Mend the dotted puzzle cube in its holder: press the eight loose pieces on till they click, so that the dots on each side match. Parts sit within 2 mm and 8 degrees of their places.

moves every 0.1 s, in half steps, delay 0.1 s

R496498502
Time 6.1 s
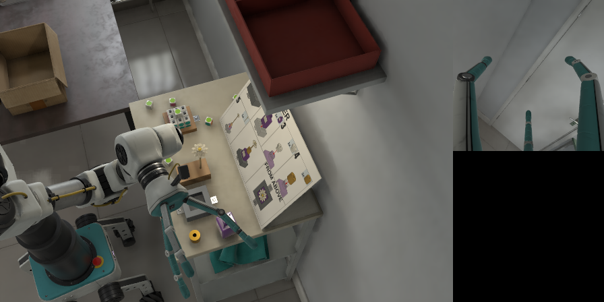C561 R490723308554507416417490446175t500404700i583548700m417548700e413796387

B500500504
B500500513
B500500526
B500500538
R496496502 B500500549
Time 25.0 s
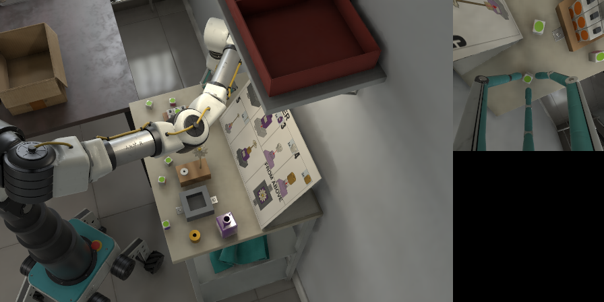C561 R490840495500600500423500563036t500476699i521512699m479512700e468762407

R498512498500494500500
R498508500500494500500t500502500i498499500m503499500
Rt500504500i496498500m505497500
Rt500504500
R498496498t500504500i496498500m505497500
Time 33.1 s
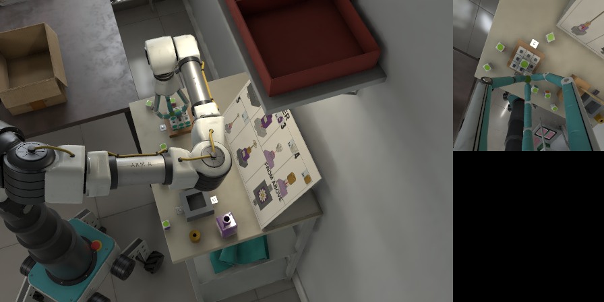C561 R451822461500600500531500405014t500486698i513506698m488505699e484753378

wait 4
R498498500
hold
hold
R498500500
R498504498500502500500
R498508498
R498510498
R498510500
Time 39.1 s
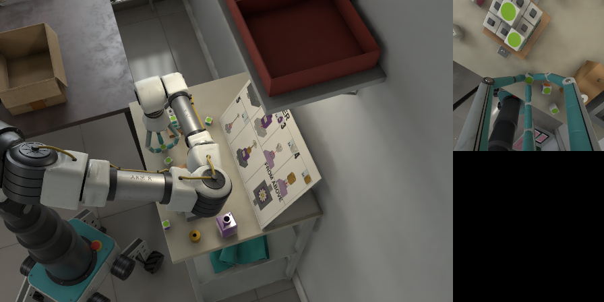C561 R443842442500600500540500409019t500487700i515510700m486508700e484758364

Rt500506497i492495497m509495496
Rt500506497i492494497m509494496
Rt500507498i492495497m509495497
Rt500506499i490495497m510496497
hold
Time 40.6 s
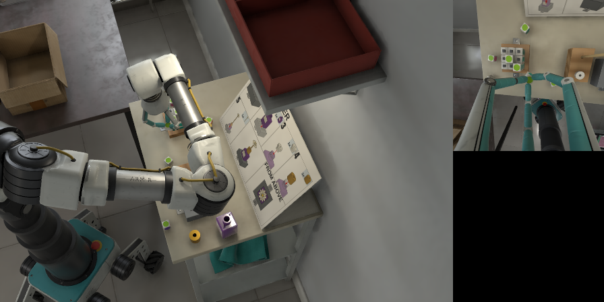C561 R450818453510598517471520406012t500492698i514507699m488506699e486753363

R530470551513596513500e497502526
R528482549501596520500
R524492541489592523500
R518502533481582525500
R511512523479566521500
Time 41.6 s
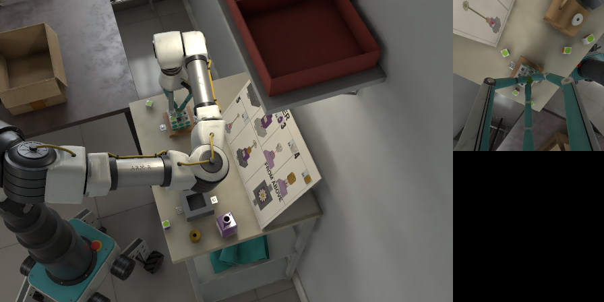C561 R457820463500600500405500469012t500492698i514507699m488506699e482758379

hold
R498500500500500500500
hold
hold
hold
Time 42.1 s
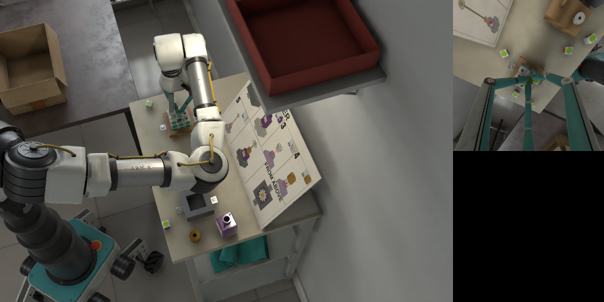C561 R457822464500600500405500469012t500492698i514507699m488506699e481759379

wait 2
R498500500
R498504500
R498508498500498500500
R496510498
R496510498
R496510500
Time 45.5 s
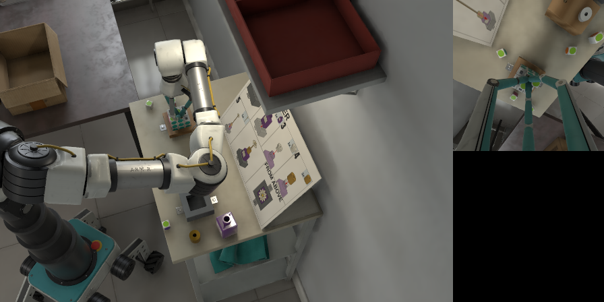C561 R456827463500600500405500468000t500494700i506503700m494503700e481761378

R500520500t500507497i490495496m509495496
R500524500t500510496i487493495m512493495
R498526500
R498530498t500509497
R500500502500500500500
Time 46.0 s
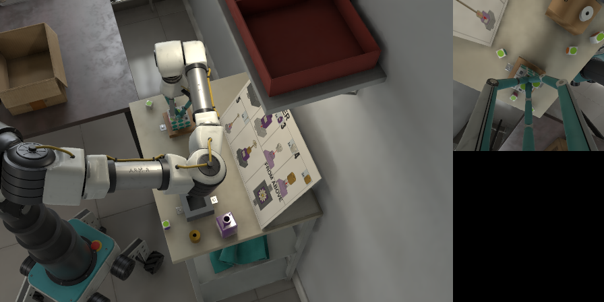C561 R456828463500600501405500468000t500495699i505502699m496503699e481761378

R500500500
hold
hold
hold
hold
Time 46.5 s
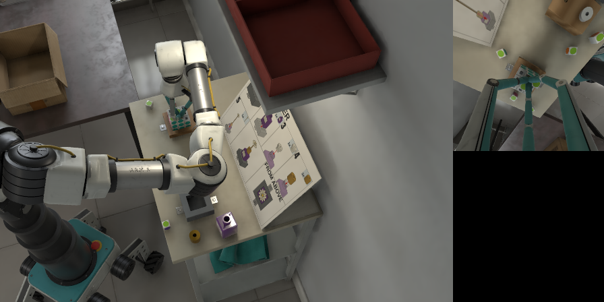C561 R457828463500600500405500468000t500495699i504503699m495503699e481761378

R498498498
R504496500500504498500t500505499i492495498m507495498
R520492503504516496500t500504499i493496498m506496498
R542492508510530494500
R571492515512548493500t500499499i499500498m501499498
R589496518512562495500t500488499i509506499m491505499
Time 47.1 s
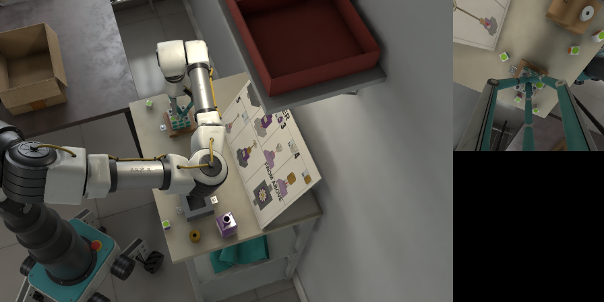C561 R462827465503600503402503479000t500494700i505503700m495503700e482760375

R589504522506568502500t500482500i516509500m484509500
R579516518500568504500
R553530513492556506500
R528540509490542506500t500498500
R510544506492526506500
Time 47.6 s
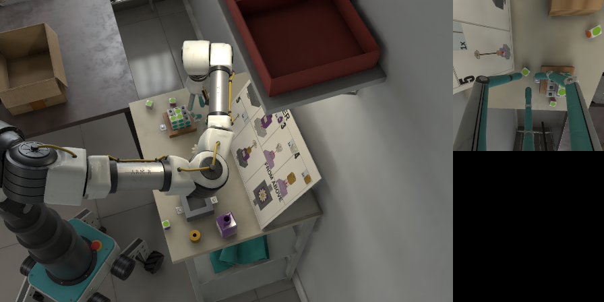C561 R479831468502600502403501526035t500476700i520512700m479512700e480761378

R502542502
R498534498
R498522498
hold
R498502500
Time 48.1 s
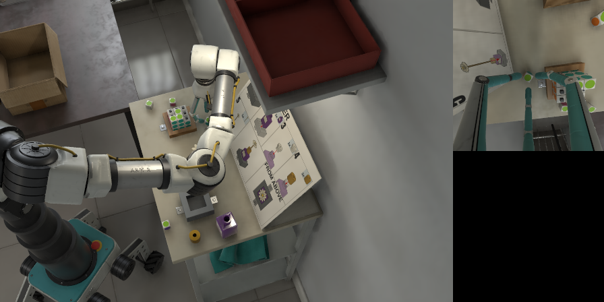C561 R480839469500600500406500534036t500476699i521512700m479512700e479764379

hold
hold
hold
R498504498500498500500
R498510498
R498514498500498500500
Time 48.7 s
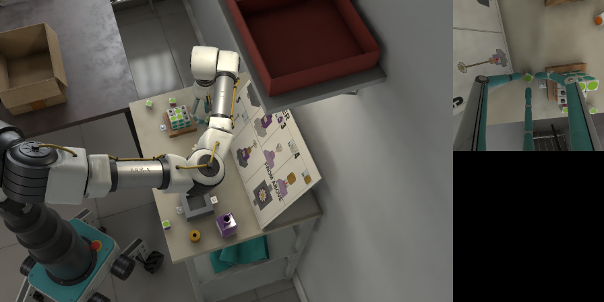C561 R480840469500600500406500533036t500476699i521512700m479512700e479764379

R498510498t500503500i497498500m503498500
R496504498500498498500t500505500i495497500m505497500
Rt500505500i495497500
Rt500505500i495497500m505497500
Rt500505500i495497500m505497500
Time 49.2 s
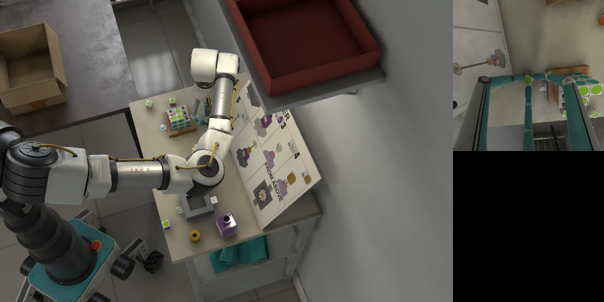C561 R480842468500600500405501532024t500482699i515509700m484509700e479765379

Rt500505500i495497500m505497500
Rt500505500i499500499m501500499
Rt500503498i493497497m507497497
Rt500506497i489494495m511494495
Rm510494497
Rt500504499i489495497m510495497
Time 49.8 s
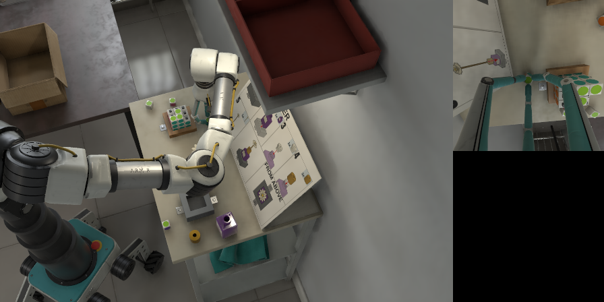C561 R480841468500600500405501532014t500488698i513505699m487506699e479765379

Rt500505499m511495497
R498496498
R498488498500498500500
R494474498502496500500i489495496
R484448497506486496500
R470426491510472492500
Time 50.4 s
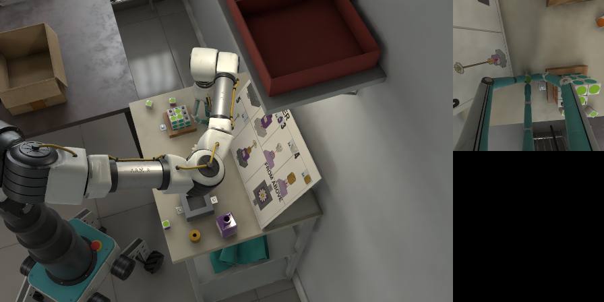C561 R479839468500600500405500530014t500488698i513505699m487506699e479764378

R451416486510454492500
R435420485506438492500
R429434485500432496500
R431450487494432500500
R445466491488444505500
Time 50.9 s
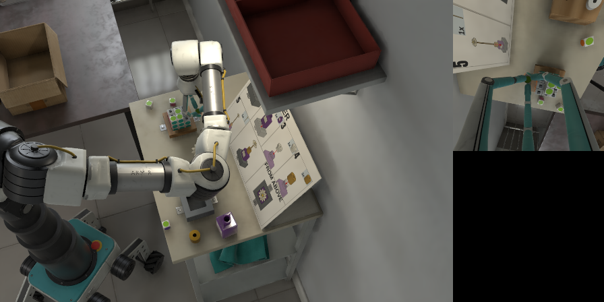C561 R468823466504600506400505492014t500488698i513505699m487506699e482758375

R460482494486458507500
R476494497490476506500
R486502499494488504500
R494504498
R496504498
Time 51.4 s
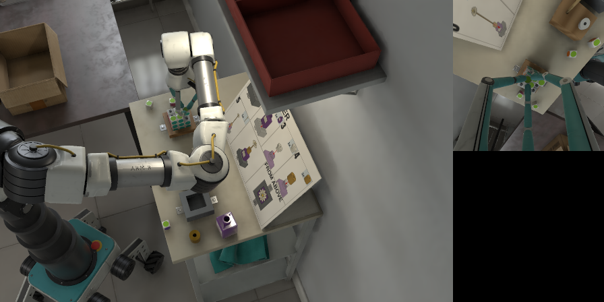C561 R462821465500600500405500467014t500488698i513505699m487506699e482758379

hold
hold
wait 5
R498500500
R500504500
R500508500
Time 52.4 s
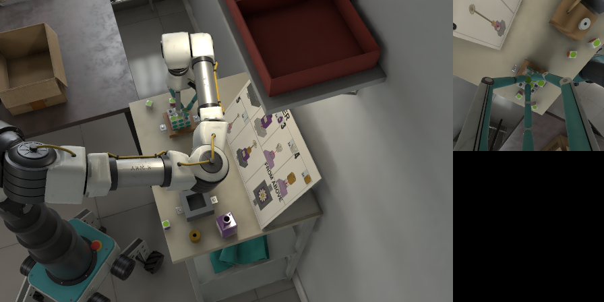C561 R461822465500600500406500467014t500488698i513505699m487506699e482758379

R500510498
R498510498
R496510498
R496510500
R496510500
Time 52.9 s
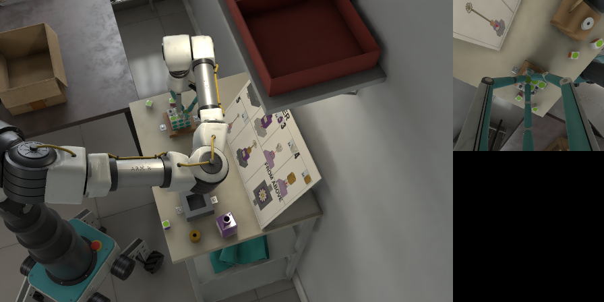C561 R462825465500600500406500467014t500488698i513505699m487506699e481759378

R496510498
R496512498
R496512498
R498512500
R498512500
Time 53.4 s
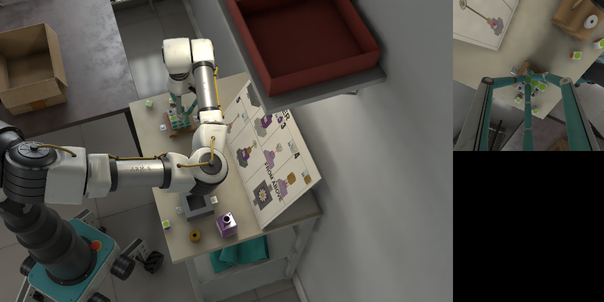C561 R461828465500600500406500467014t500488698i513505699m487506699e481760378

R498512500
R498516498
R498520498
R498524498
R498528498
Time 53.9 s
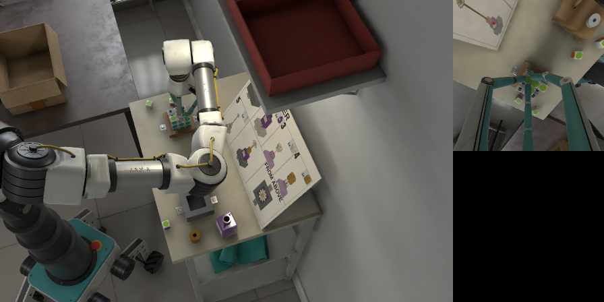C561 R462828465500600500406500467014t500488698i513505699m487506699e481761378

R498498500500500500500
hold
hold
hold
hold
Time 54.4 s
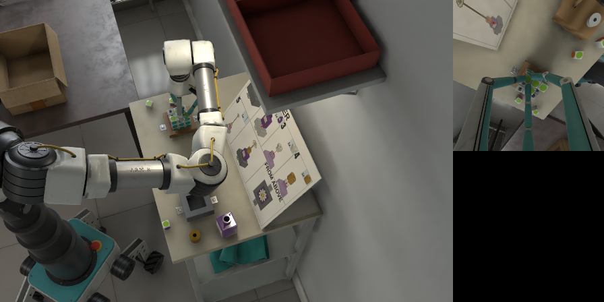C561 R462828465499600501405499467014t500488698i513505699m488506699e481761378

hold
R496498498498500498500t500504498i488496496m510496497
R496496498t500501499i492499497m506498498
R496492496500498498500t500496501i499503499m499502500
R496488492502496498500t500491502i504505500m496504501
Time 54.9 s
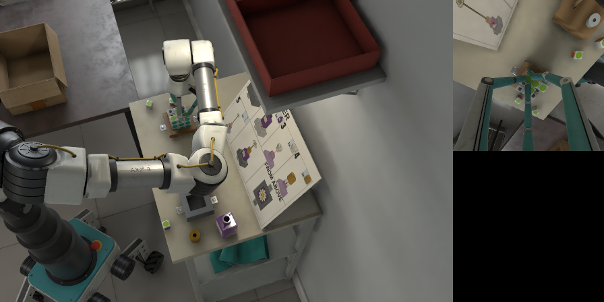C561 R461828465500600500406500467013t500489697i513504699m487505699e481760378

R491482476508486494500i505506501m495505501
R482478457512474489500i504503501m496503501
R472480427515456485500t500494500i505504500m494503500
R463484402513442485500t500495500i504502500
R456490380504432490500m497502500
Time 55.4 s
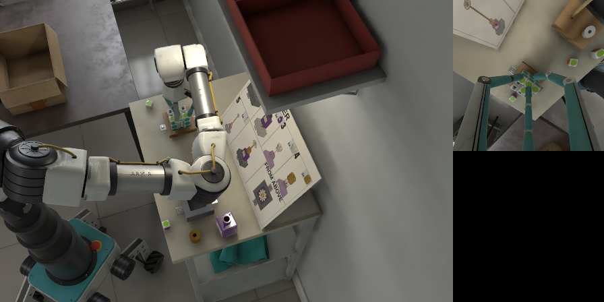C561 R459825457506599508414509451032t500477699i519511699m481511700e484756364

R454496368494426494500
R451502366484424501500
R453510366480424507500
R456520378480428507500
R463530394486434507500
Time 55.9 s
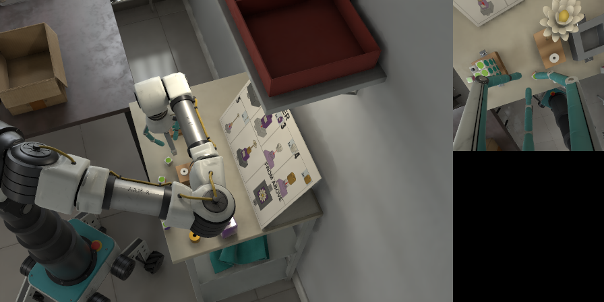C561 R450826428504600505453506412036t500476699i521512699m479512700e486748344

R468542419492448504500
R477550441494462504500
R486550465496476502500
R493542482
R496530494
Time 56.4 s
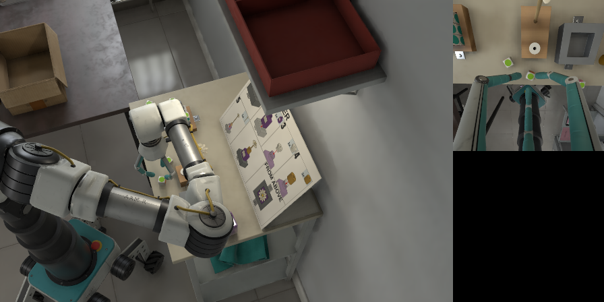C561 R444835413500600500484500401036t500476699i521512699m479512700e485746336

R496520498
hold
hold
hold
hold
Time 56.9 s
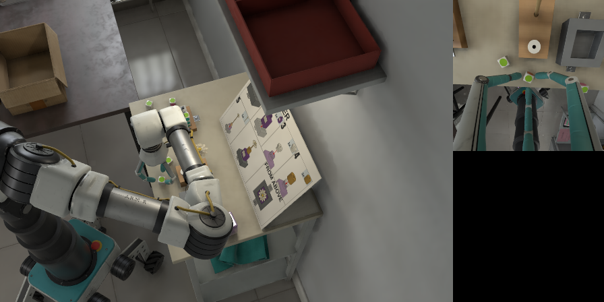C561 R444839413500600500485500401036t500476699i521512699m479512700e484747336

R498506500500492500500
R498512498500486500500
R498514498500484500500
R498510498500486500500t500502500i498499500m503498500
Rt500505500i496498500m505497500
hold
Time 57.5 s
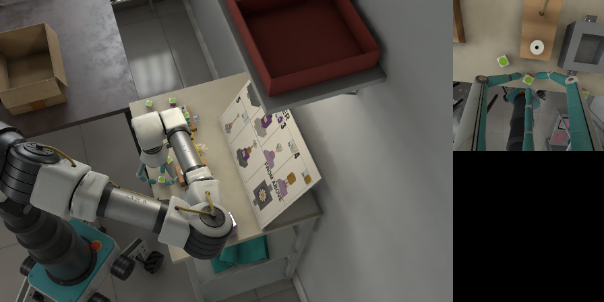C561 R444842412500600500494500400033t500477699i520511699m480511700e484748337

Rt500505500i496497500m505497500
R496496500t500505500i496497500m505497500
Rt500505500i496498500
Rt500505500i500501500m501500500
R498498500t500501500i497499499m503498499
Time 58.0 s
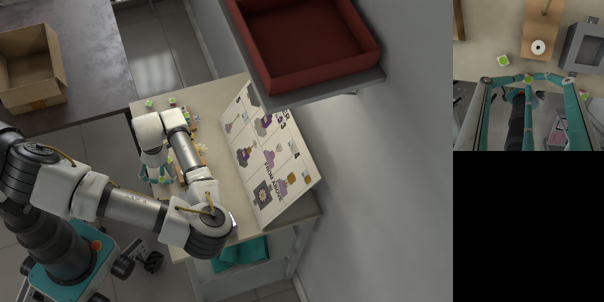C561 R444842412500600500495500400021t500484700i516509700m486508700e484748337

Rt500504498i491495497m509495497
Rt500505498i489493496m511493496
Rt500506498m511495496
Rt500505499i490496497m510496497
R498498500t500505499i489496497m511496497
